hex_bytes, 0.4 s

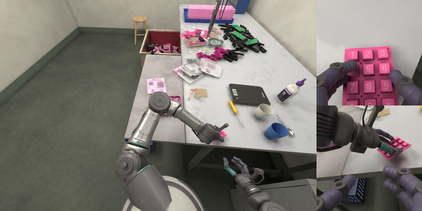R 266 485 116, -13 39 91, 98 22 4, 26, tips 0 -19 96, 8 19 96, -8 19 96. L 300 566 261, 63 71 33, 37 10 -92, 35, tips 0 25 96, 8 -17 96, -8 -25 97. Camera 611, 0 79 61, 100 0 0

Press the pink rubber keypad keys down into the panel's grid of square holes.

84E9668F1AF171CD02AE98008008008008008008008008009237215F66F87E9901C43800800800800800800800800800
